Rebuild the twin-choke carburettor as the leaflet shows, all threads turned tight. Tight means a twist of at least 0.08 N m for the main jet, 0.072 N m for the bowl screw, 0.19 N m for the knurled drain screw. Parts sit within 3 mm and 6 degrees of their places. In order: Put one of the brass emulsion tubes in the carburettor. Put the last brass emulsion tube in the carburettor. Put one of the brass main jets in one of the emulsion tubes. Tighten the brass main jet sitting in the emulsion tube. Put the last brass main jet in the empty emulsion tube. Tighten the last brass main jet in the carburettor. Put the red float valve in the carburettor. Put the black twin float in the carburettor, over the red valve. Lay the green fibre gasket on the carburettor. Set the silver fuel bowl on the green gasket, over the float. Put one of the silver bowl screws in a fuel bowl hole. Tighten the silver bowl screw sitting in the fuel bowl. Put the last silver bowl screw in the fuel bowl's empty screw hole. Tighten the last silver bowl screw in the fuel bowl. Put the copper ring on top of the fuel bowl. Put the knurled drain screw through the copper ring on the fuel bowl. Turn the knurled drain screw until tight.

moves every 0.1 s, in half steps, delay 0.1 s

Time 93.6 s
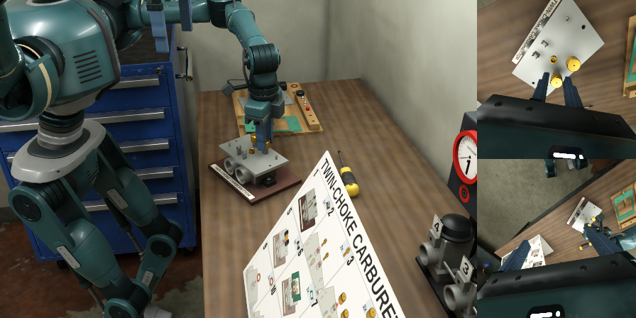C533 R467571457501600500528500596110e406530415 L507648485500600500539500592029e488584557

L500500500498388498500
L500498500500388500500
L500500500500388500500
L500500500500388498500
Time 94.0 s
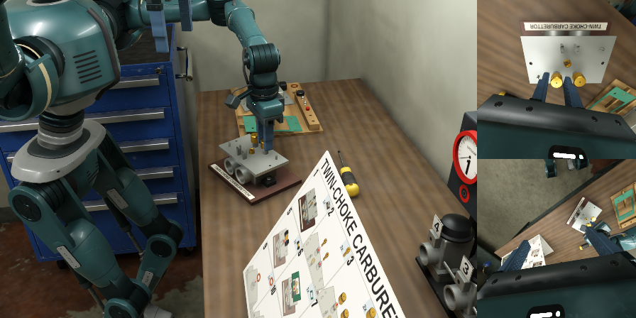C533 R467571457501600500528500596110e406530415 L507648485500600500458500591029e488583557

L500500500500388498500
L500500500498388498500
L500500500498390498500
L500500500500390498500e498488498
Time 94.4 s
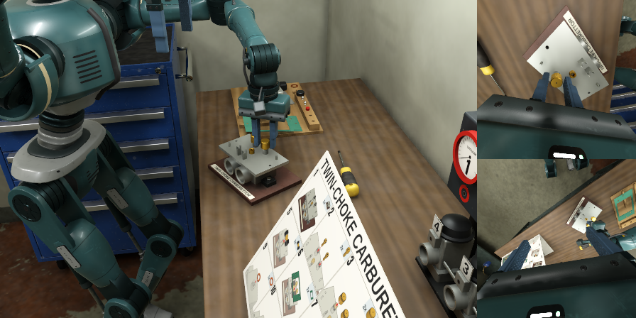C533 R467571457501600500528500596110e406530415 L507648485500600500405500530029e488582557

L500500500500386498500
L500500500500388498500
L500500500498388500500
L500500500498388500500
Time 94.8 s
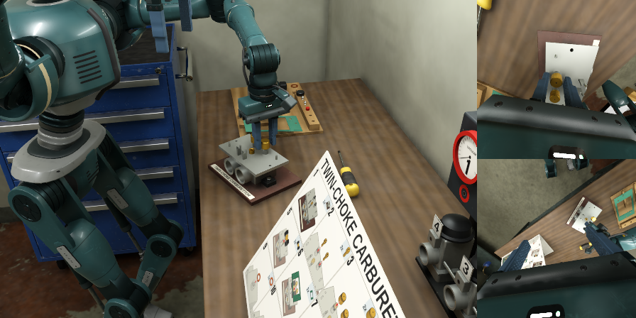C533 R467571457501600500528500596110e406530415 L507648485500600500413500451029e488580557

L500500500500388498500
L500500500500386498500
L500498500500386498500e498486494
L500498500500390500500
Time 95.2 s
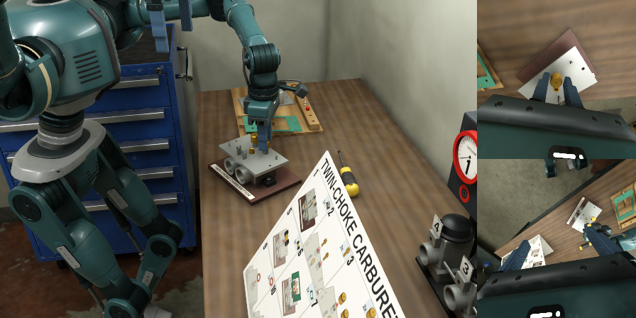C533 R467571457501600500528500596110e406530415 L507648485500600500488500401029e488578556

L500500500500390498500
L500500500500388498500
L500500500498388498500
L500500500498386498500
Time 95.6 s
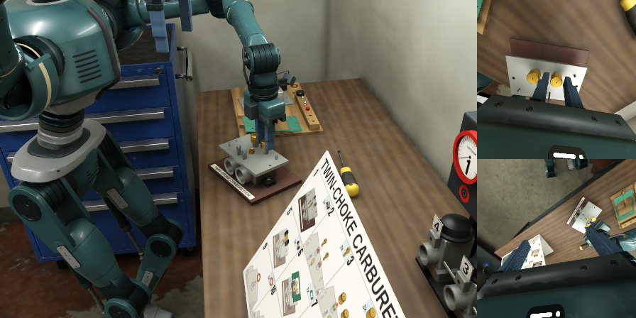C533 R467571457500600500528500596110e406530415 L507648485500600500555500417029e487577556

L500500500500388500500e494482494
L500500500500396500500
L500498500500434500500
hold
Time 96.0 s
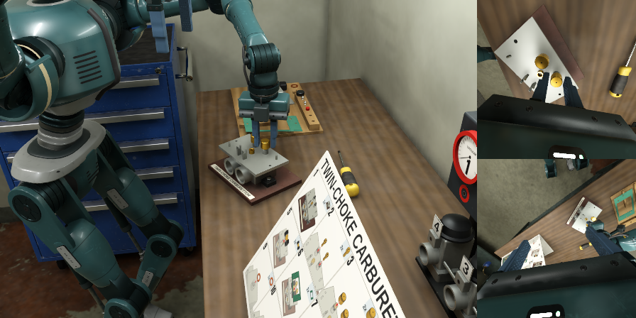C533 R467571457500600500528500596110e406531415 L507648485500600500599500483029e486574555

L500500500
L500500500500500500494
hold
L500500500500500500494
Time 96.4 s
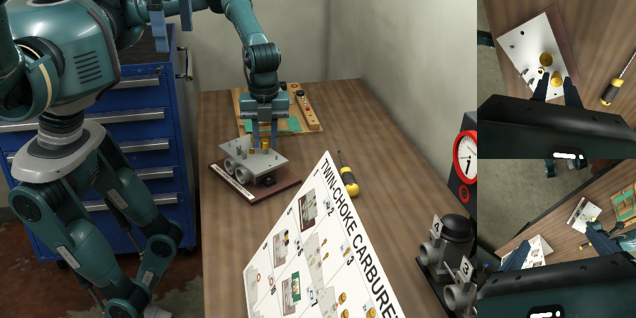C533 R467571457501600500528500596110e406530415 L507648485500600500600500494028e486573555

L500500500500500500494
hold
L500500500500500500494
L500500500500508500500
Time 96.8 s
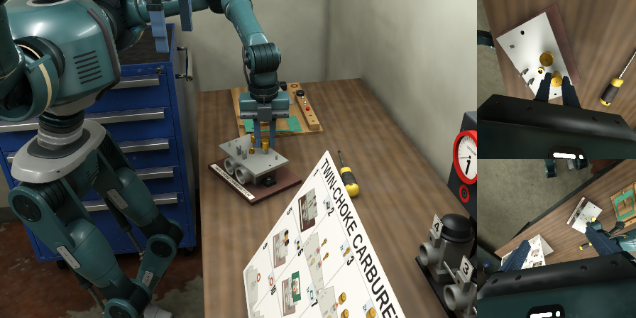C533 R467571457501600500528500596110e406530415 L507648485500600500600500494022e486573555

L500500500500546500500
L500500500500588500500
L500500500500608500500
L500500500500610502500
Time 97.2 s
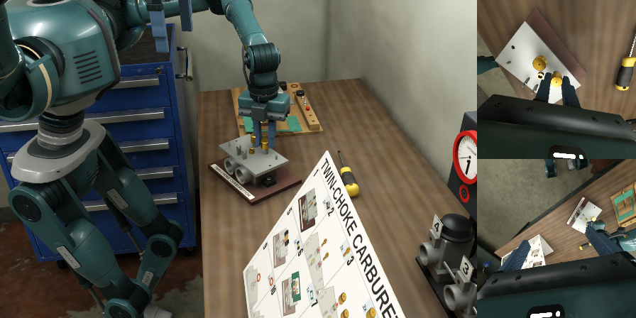C533 R467571457500600500528500596110e406530415 L507648485500600500588500453022e487574555

L500500500502612502500
L500500500502612502500
L500500500500614502500
L500502500500614502500
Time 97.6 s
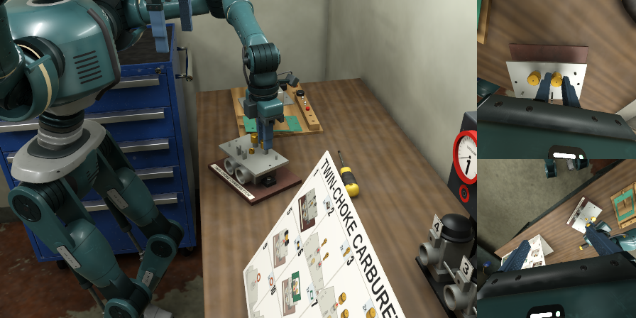C533 R467571457501600500528500596110e406530415 L507648485500600500525500403022e487577556

L500502500500612500500
L500502500500612500500
L500502500502612502500
L500502500502610502500
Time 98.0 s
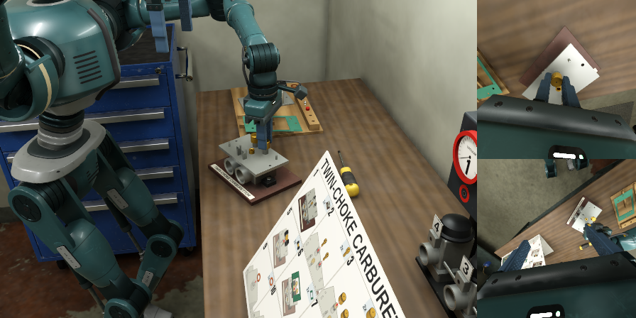C533 R467571457501600500528500596110e406530415 L507648485500600500446500416022e488579557

L500502498500612502500
L500502498500614502500
L500502498500610502500
L500500500500610502500e500498502
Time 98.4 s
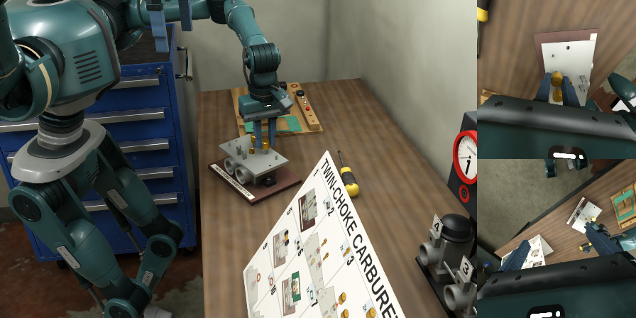C533 R467571457501600500528500596110e406530415 L507648485500600500401500483022e488581557

L500500500500612502500
L500500500500614502500
L500500498500612502500
L500500500500612502500
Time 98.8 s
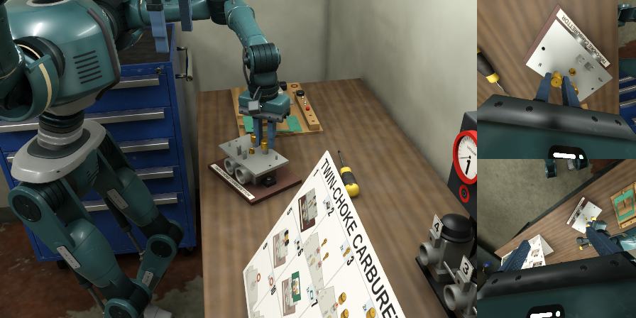C533 R467571457501600500528500596110e406530415 L507648485500600500420500560021e488582557

L498500500500614502500
L498500500502614502500
L498500500502612502500
L498500500502612502500
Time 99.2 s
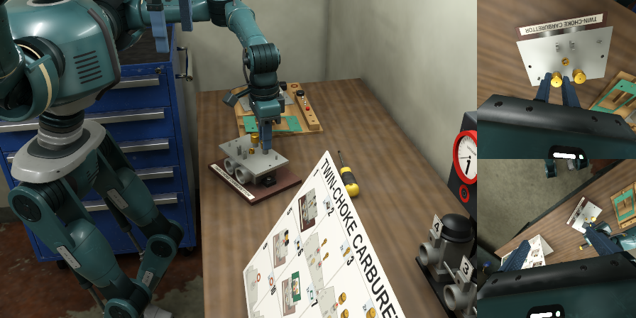C533 R467571457500600500528500596110e406530415 L507648485500600500491500600022e488583558

L498500500500612502500
L500500500500614502500
L500500500502612502500
L500500500502604502500
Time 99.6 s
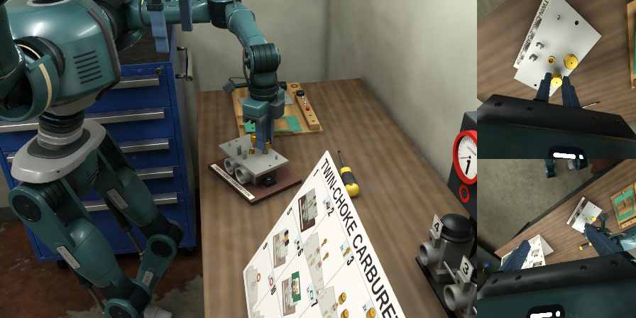C533 R467571457501600500528500596110e406530415 L507648485500600500567500574021e488585558

L500500500500566500500
L500500500500526500500
hold
hold
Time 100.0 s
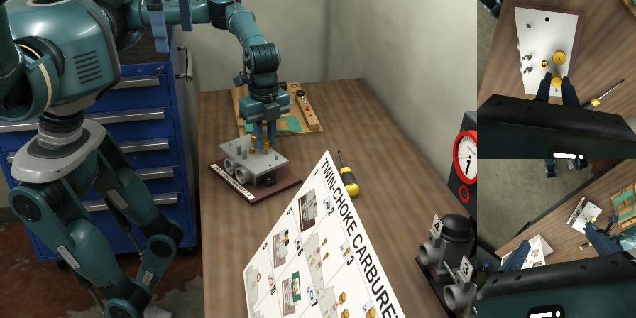C533 R467571457501600500528500596110e406530415 L507648485500600500591500542021e488585558

L500500500500500500510
L500500500500500500507
hold
hold
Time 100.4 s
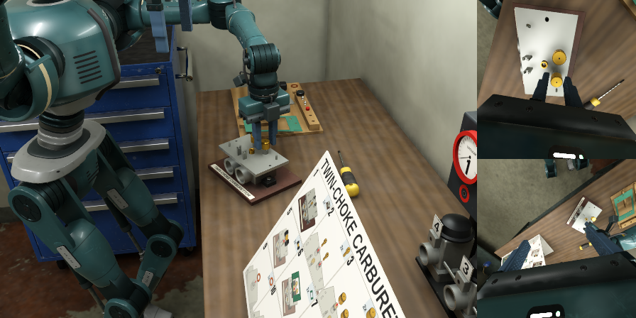C533 R467571457501600500528500596110e406530415 L507648485500600500591500542028e488585558

L500500500500492500500
L500500500500454500500e500494498
L500500500500412498500
L498500500500392498500
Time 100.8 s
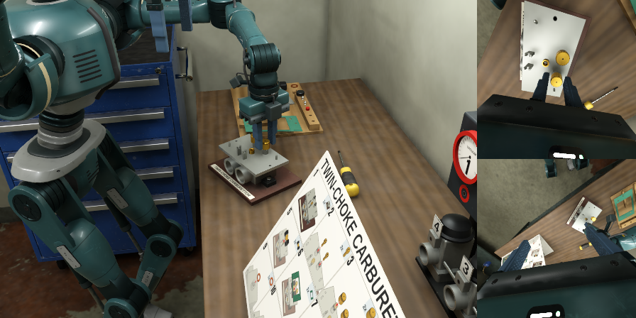C533 R467571457500600500528500596110e406530415 L507648485500600500579500562028e488585557

L498502500498388498500
L500500500498386498500
L502500500500388498500e498490498
L500500500500388500500
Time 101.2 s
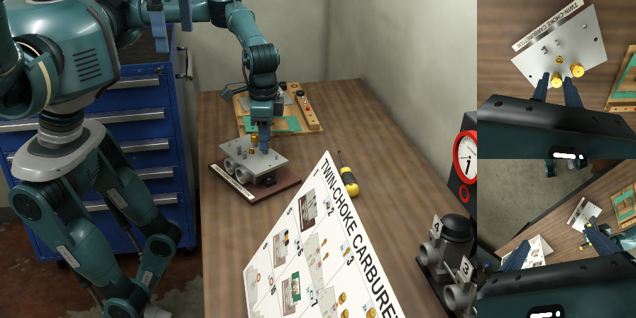C533 R467571457500600500528500596110e406530415 L507648485500600500508500600028e488584558

L500498500500390500500
L502498500498388498500
L500500500500386498500
L500500500500388498500
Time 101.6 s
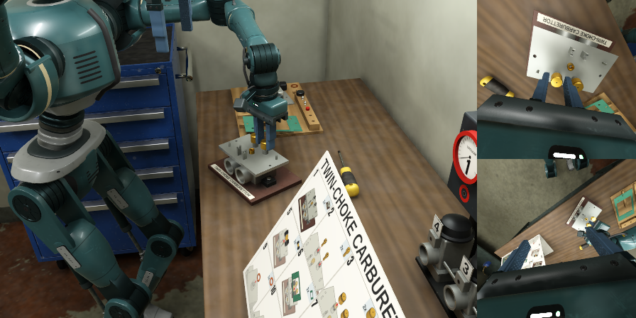C533 R467571457501600500528500596110e406531415 L507648485500600500433500574028e488583557

L500500500500388498500
L500500500498388498500
L500500500498388498500
L500500500500390498500e498488498
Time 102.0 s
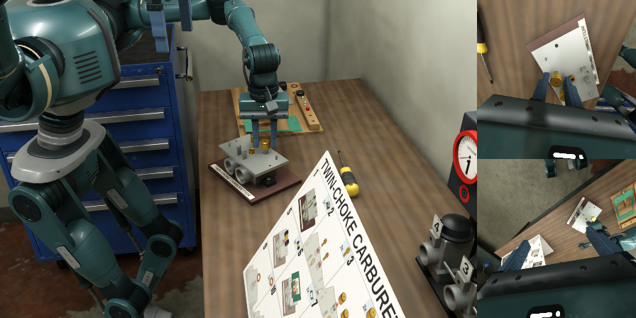C533 R467571457501600500528500596110e406531415 L507648485500600500400500500028e488582557

L500500500500388500500
L500500500500388498500
L500500500500388498500
L500500498498390498500
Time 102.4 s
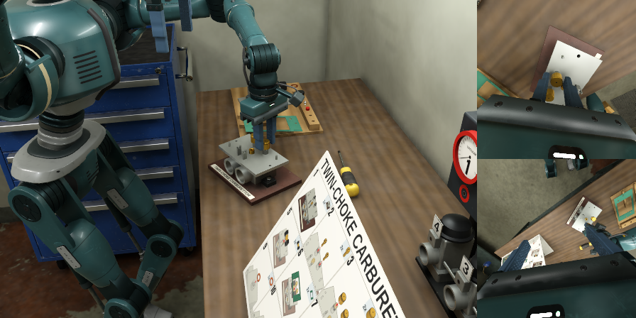C533 R467571457501600500528500596110e406530415 L507648485500600500432500426028e488580557

L500500498498388498500
L500498500500388500500
L500498500500388500500e498488494
L500500500500390498500
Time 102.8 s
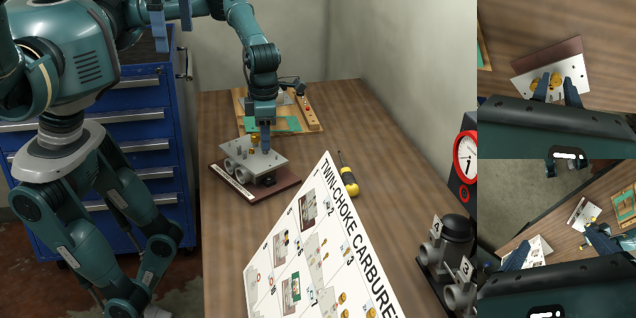C533 R467571457500600500528500596110e406530415 L507648485500600500508500400028e488579556

L500500500500390498500
L500500500500388498500
L500500500500386498500
L500500500498390498500
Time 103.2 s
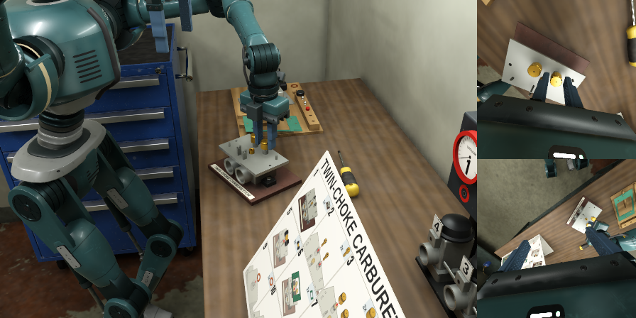C533 R467571457500600500528500596110e406530415 L507648485500600500579500438028e487576556

L500500500498396500500e496484498
L500500502500434500500
L500498500500474500500
hold
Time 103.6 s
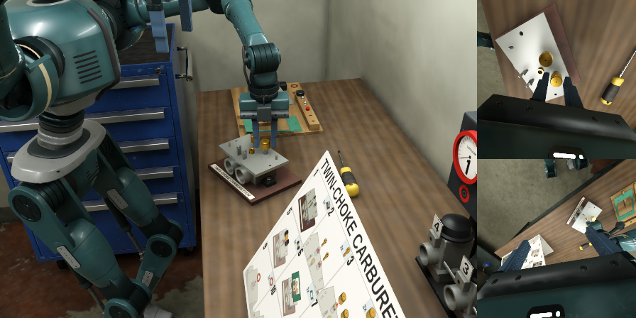C533 R467571457501600500528500596110e406530415 L507648485500600500600500494028e487574555

L500500500500500500494
L500500500500502500500
L500500500500502500494
hold
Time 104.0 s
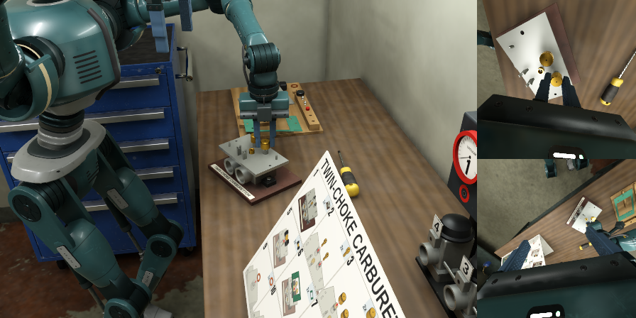C533 R467571457501600500528500596110e406530415 L507648485500600500600500494022e487574555

L500500500500508500494
L500500500500546500500
L500500500500586502500
L500502500500608502500
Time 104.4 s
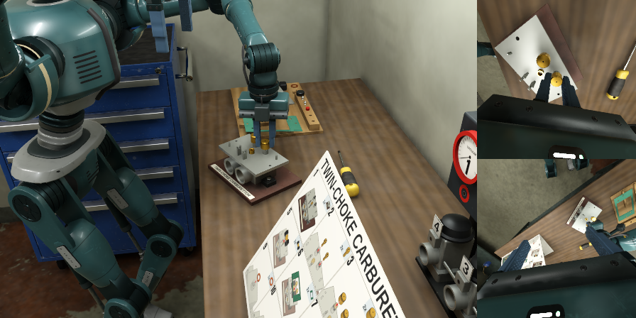C533 R467571457501600500528500596110e406530415 L507648485500600500596500471021e487574555

L500502500500610502500
L500502500502614500500
L500502500502614500500
L500502500500612502500
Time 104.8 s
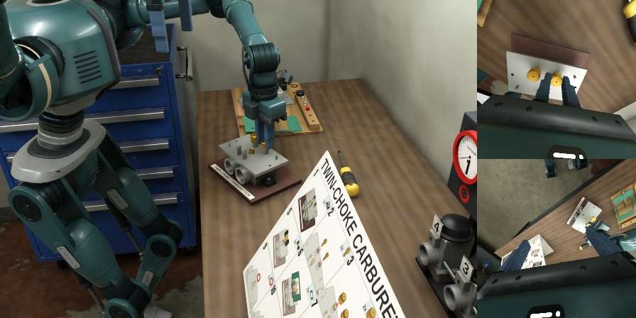C533 R467571457501600500528500596110e406530415 L507648485500600500545500411021e487577556

L500502500500612502500
L500502500502612502500
L500502500502614502500
L500502500502610502500
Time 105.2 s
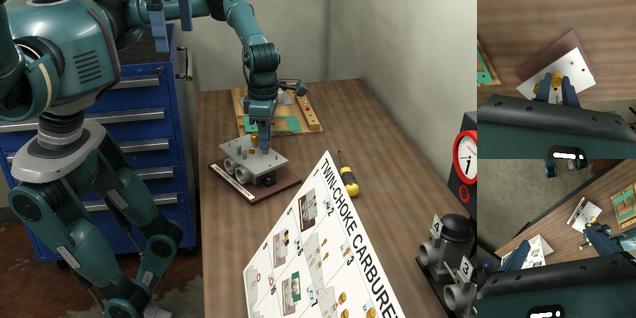C533 R467571457501600500528500596110e406530415 L507648485500600500465500406021e488579557

L500502498500612502500
L500502498500612502500
L500500498500612502500
L500500498500614502500
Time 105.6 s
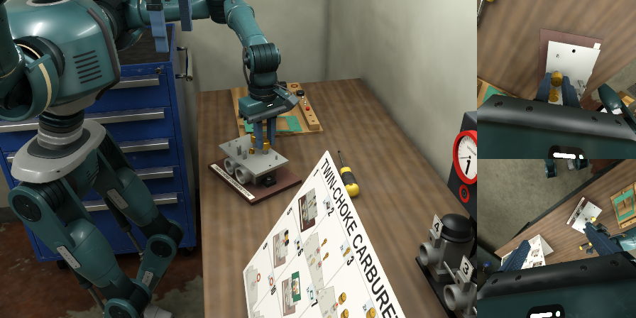C533 R467571457501600500528500596110e406530415 L507648485500600500407500462021e488581557

L500500498500614502500e500502500
L500500498500612502500
L500500498500610502500
L498500498500612502500
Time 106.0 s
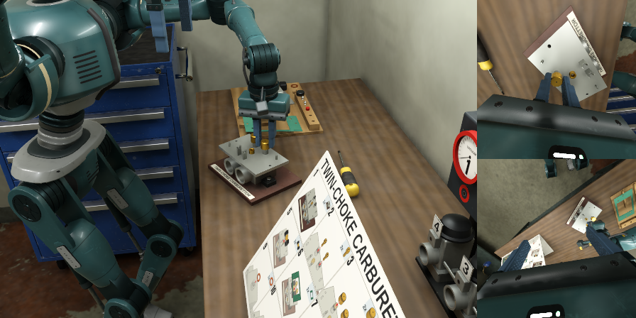C533 R467571457501600500528500596110e406530415 L507648485500600500415500552021e488582557

L498500498500612502500
L498500500500612502500
L498500500502614504500
L498500500502612504500
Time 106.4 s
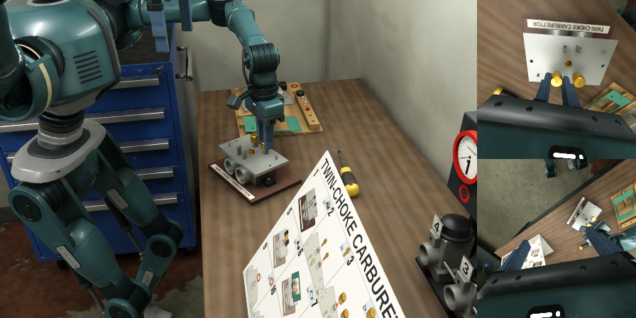C533 R467571457500600500528500596110e406530415 L507648485501600499471501596021e488583558

L498500500502612502500
L498500500500612502500
L498500500500612502500
L498500500502610502500e498494498
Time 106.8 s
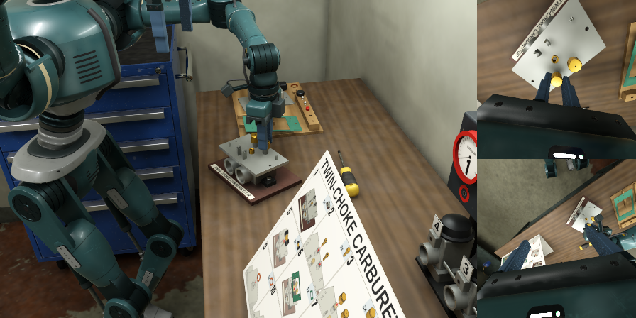C533 R467571457500600500528500596110e406530415 L507648485500600499559500581021e488585558

Re500500500 L498500500502606502500
L498500500502568502500
L498500500500526500500
hold
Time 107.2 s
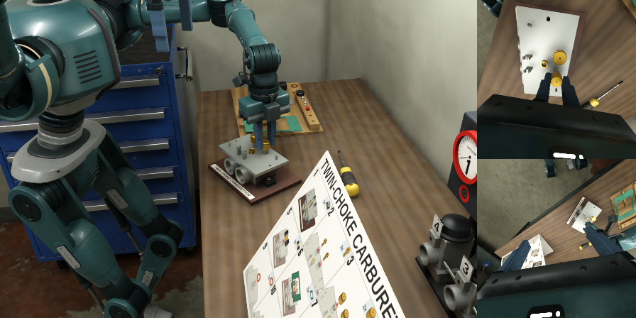C533 R467571457500600500528500596110e406530415 L507648485500600500590500543021e488584557

hold
L498500500500500500510
L498500500500500500507
L500500500
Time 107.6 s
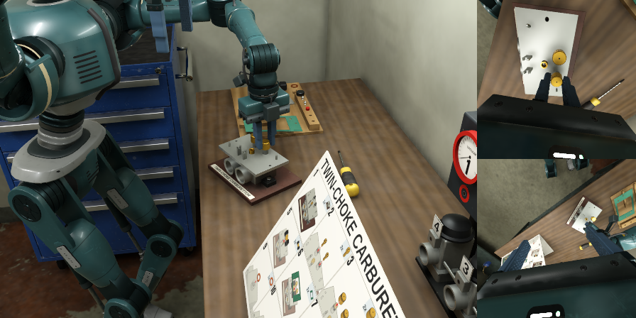C533 R467571457500600500528500596110e406530415 L507648485500600500591500542028e488584557

L502500500500498500500
L502500500500490500500
L500500500500454500500
L500500500500414500500
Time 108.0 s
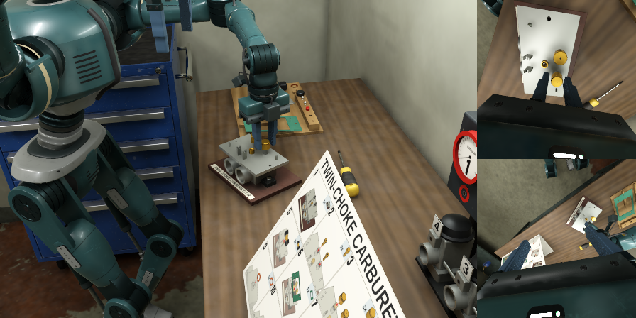C533 R467571457501600500528500596110e406530415 L507648485500600500584500554028e488584557

L500500500500392498500
L500500500500388498500
L500500500498388498500
L500500500498388498500
